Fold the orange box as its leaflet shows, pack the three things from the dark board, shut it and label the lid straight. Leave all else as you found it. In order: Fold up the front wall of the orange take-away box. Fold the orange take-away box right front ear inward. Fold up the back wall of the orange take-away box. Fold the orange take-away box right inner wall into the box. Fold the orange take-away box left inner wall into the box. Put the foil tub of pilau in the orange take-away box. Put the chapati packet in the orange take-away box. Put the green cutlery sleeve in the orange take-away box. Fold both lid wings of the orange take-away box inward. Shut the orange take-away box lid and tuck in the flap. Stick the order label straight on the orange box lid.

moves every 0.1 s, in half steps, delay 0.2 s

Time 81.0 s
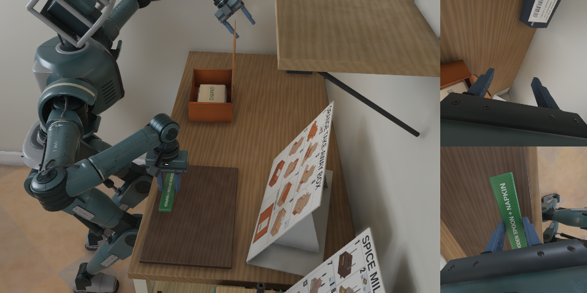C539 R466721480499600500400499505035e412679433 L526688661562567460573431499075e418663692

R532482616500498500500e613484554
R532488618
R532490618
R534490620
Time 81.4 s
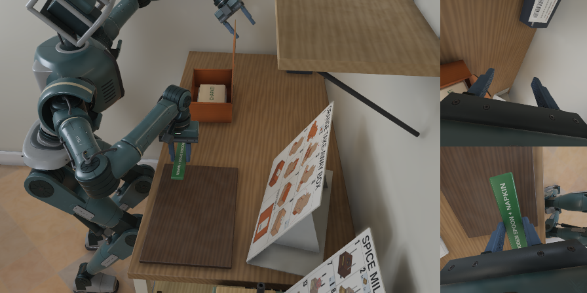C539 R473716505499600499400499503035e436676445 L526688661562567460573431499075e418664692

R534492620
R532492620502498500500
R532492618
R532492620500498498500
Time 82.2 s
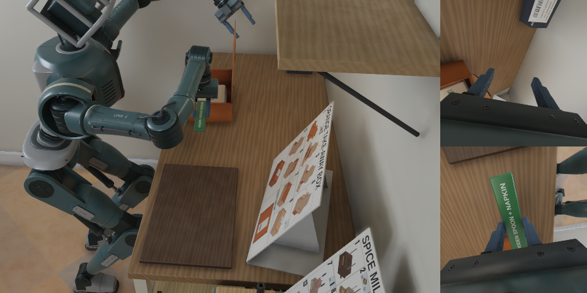C539 R485712557499600499400499502035e467671489 L526688661562567460573431499075e418664692

R514506625
R516508623
R520508623
R520514617
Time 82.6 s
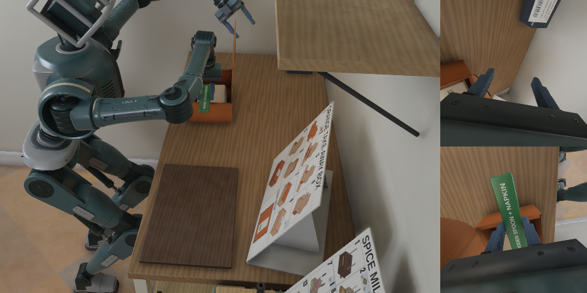C539 R488713583499600499400499502035e469670515 L526688661562567460573431499075e418664692

R517536595
R515556565
R510560531
R506550508
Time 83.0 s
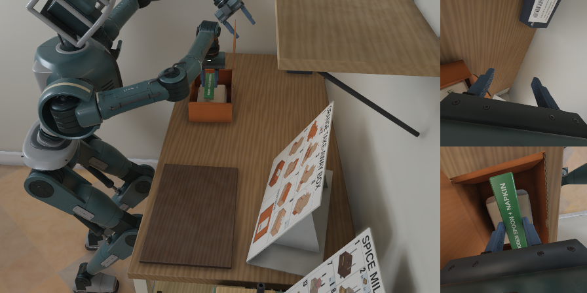C539 R491719606499600499400499502035e464672538 L526688661562567460573431499075e418664692

R502528500502500500500
hold
hold
R500504498500500500513
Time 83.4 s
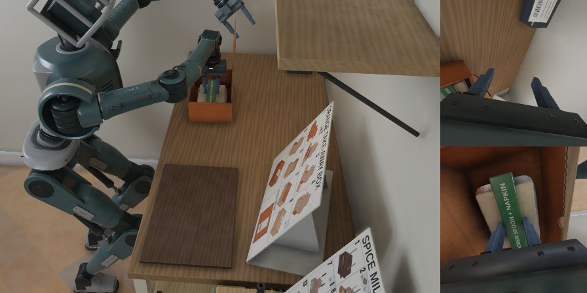C539 R492727608500600500400500502035e464676538 L526688661562567460573431499075e418664692

hold
hold
hold
R502492498
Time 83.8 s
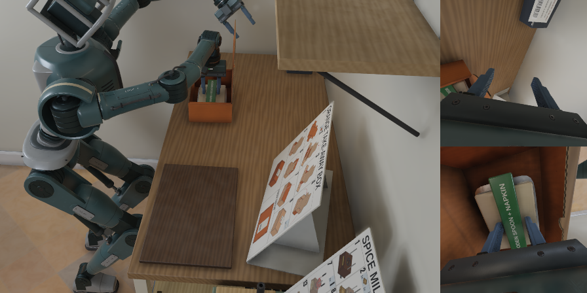C539 R492727608500600500400500502048e464676538 L526688661562567460573431499075e418664692

R500454498
R498410496500500496500
R498388492499498486500
R501386486499498480503
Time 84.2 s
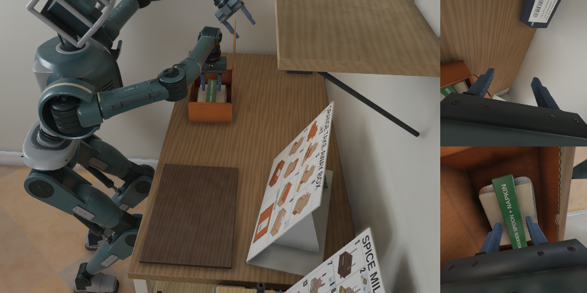C539 R492717608501600500400501502048e464671538 L526688661562567460573431499075e418664692

R503388484499500478500
R505388484499500476500
R505386484499500476500e477422487
R505386482499500476500e471418488
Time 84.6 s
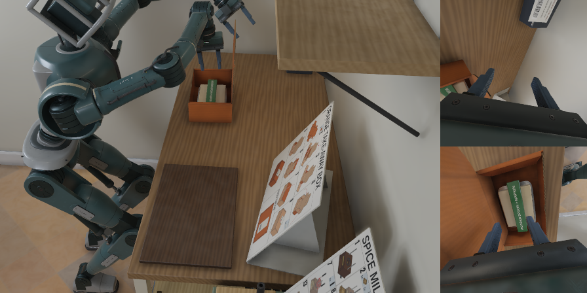C539 R492696605515599499401515502051e462660535 L526688661562567460573431499075e418664692

R507388484499500476500e466426492
R515392485499500478500
R543408482501500484500
R571434482501500488500
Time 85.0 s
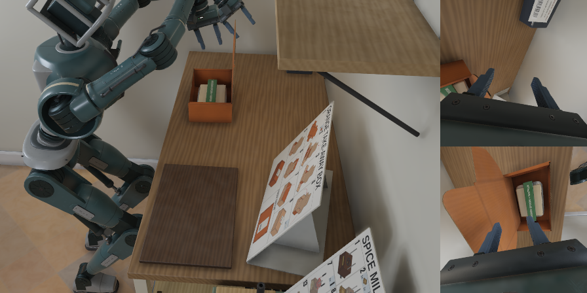C539 R495669601534594499406534502051e455641533 L526688661562567460573431499075e418663692

R575486486
R563532491498500496500
R550562495
R538568496500500496460
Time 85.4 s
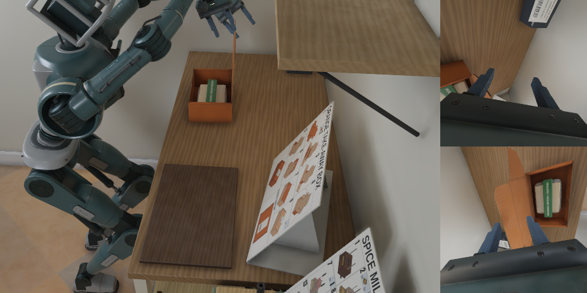C539 R509664598539592499408539501051e453641537 L526688661562567460573431499075e418663692

R516544499501500486460
R496516500499500474460
R486504499500500464460
R484510501500500460467
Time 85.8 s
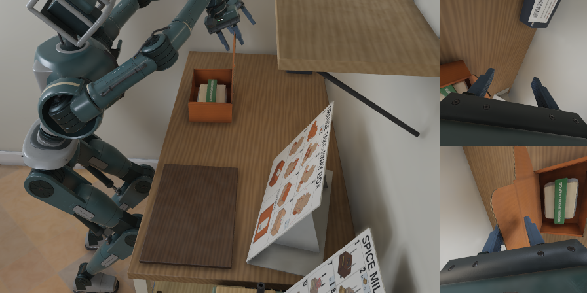C539 R513673598546589499411546501038e457645534 L526688661562567460573431499075e418663692

R494518500498502460500
R512526499498502460500
R536532498499500450500
R552536497499500438500
